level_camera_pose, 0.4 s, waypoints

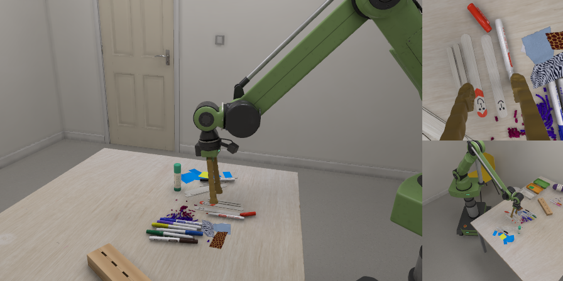R 31 488 849, 14 99 -3, -24 0 -97, 50. Camera 1278, 1 34 94, 100 -3 0
R508622462514599497476500403050

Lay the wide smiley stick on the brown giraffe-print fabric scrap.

R502623463514599497475500403023
